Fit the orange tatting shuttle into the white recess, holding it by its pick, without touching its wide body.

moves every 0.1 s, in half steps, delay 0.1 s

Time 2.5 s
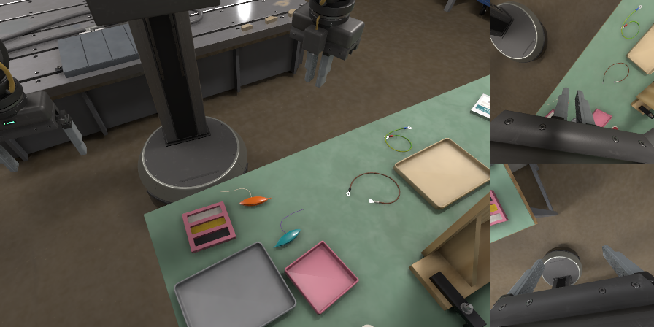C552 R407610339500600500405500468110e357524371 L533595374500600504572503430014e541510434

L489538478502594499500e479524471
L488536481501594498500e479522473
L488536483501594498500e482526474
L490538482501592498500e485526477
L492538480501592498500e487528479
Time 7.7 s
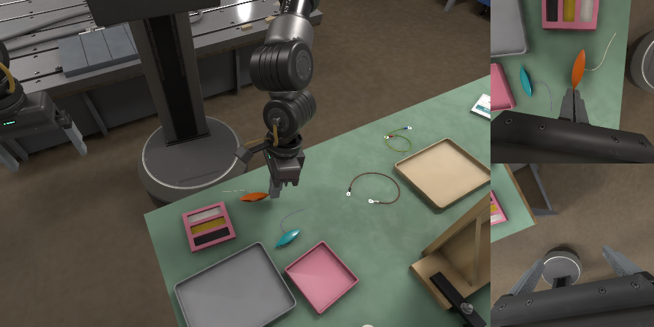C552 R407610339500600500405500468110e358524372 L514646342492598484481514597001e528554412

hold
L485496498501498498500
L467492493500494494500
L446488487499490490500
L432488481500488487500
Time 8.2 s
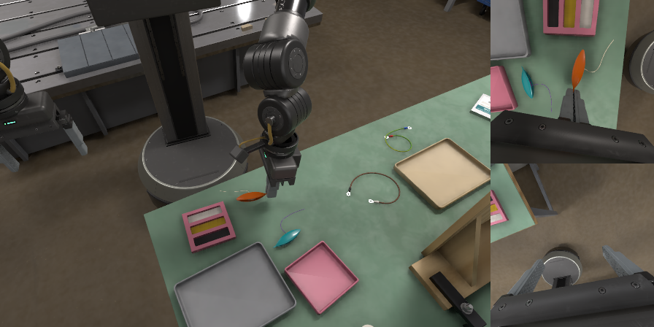C552 R407610339500600500405500468110e358524372 L511645342494599484480514597001e525553411

L425490479500488487500
L425494481500488487500
L432498483501488489500
L439502485501490489500
L452506487502494491500
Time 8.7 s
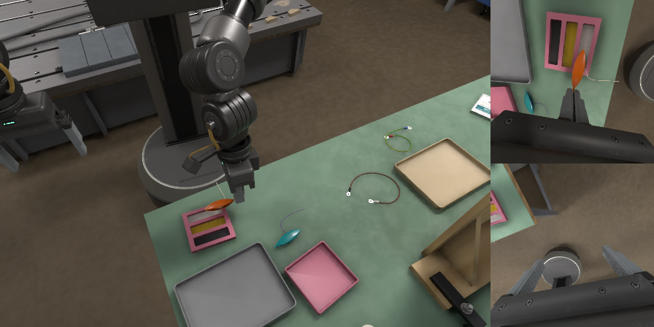C552 R407610339500600500405500468110e358524372 L493643337506599485471516594001e502555406

L464508490501496496500
L482506495
hold
hold
hold
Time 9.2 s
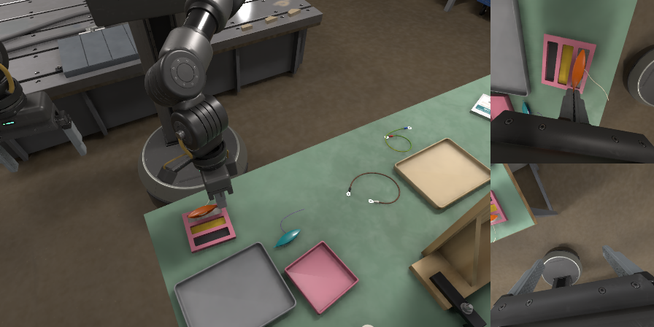C552 R407610339500600500405500468110e357524372 L486644335510598486468517593001e487561406

L498500501
hold
hold
hold
hold
L498504501
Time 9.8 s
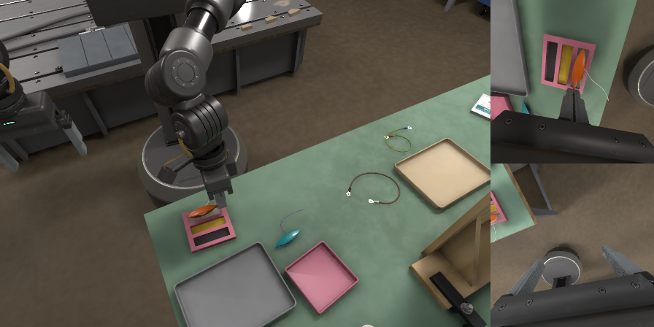C552 R407610339500600500405500468110e357524372 L486644335510598486469517593001e487561406

L498508501
L500510500
L502510499
L500510500
L500508500
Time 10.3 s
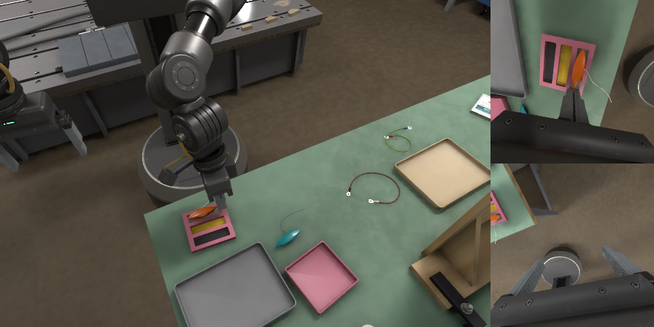C552 R407610339500600500405500468110e357524372 L485646335510598486469517593001e487563406

L500506500
L501506502
hold
hold
hold
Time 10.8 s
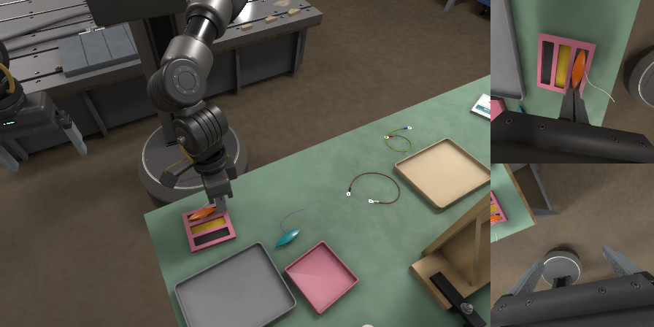C552 R407610339500600500405500468110e358524372 L485648335510598486469517593001e487564406

hold
hold
L502500499
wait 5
L500500500500500500513
hold
hold
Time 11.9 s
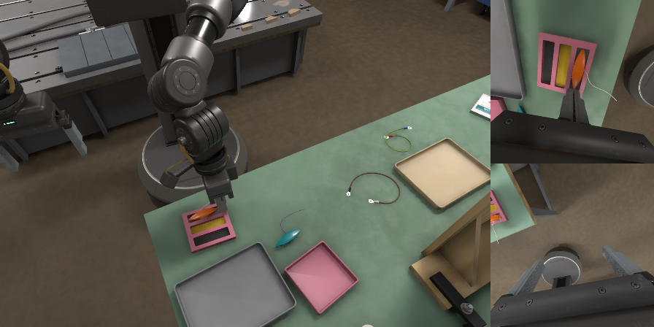C552 R407610339500600500405500468110e357524372 L486648335510598486469517593001e487564406

hold
hold
hold
L501490502500500500516
L501474502
L501450504
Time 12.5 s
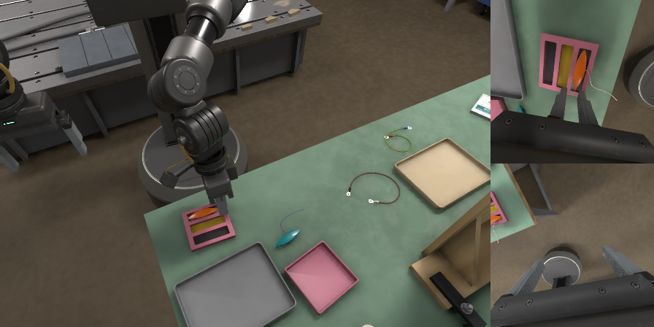C552 R407610339500600500405500468110e357524372 L485647335510598486469517593028e487564406

L497422511
L496410520
L494414527
L493426531
L493438531500500500500
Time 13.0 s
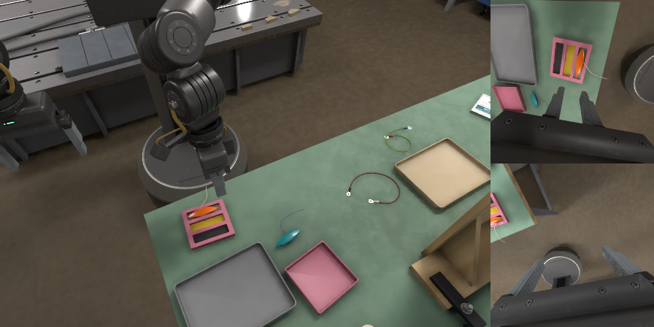C552 R407610339500600500405500468110e358524372 L485629338510598485469517593030e495547407

L495458525
L498480513
L499494504
hold
hold
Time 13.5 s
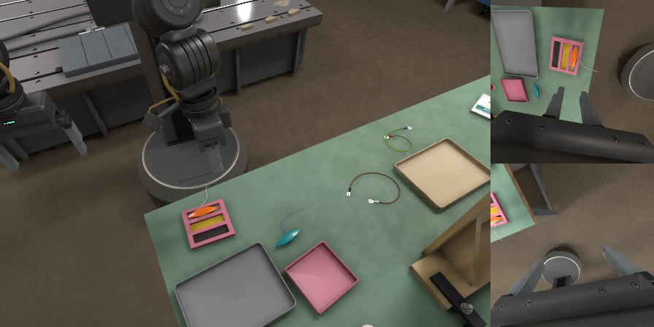C552 R407610339500600500405500468110e357524372 L484620343511598485469518593030e501537409

hold
hold
hold
hold
hold
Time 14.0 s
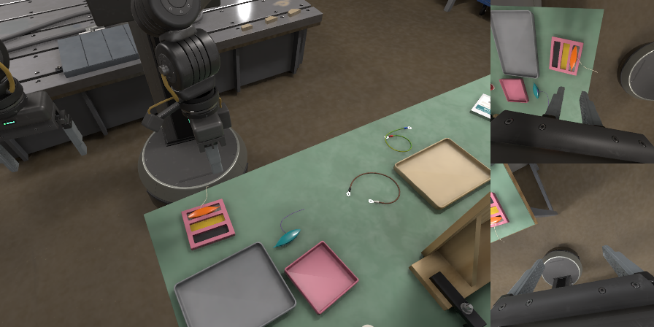C552 R407610339500600500405500468110e357524372 L484620343511598485469517593030e501538408

hold
hold
hold
hold
hold
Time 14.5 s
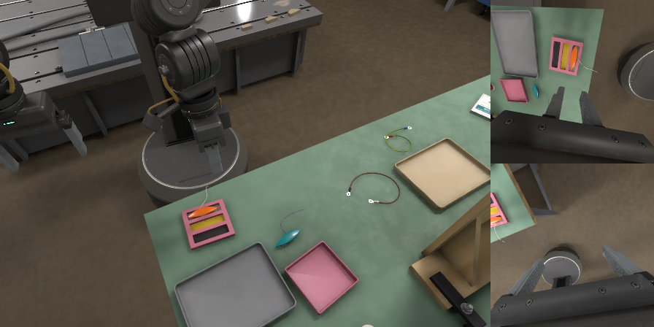C552 R407610339500600500405500468110e357524372 L484620343510598485469517593030e501538408

done
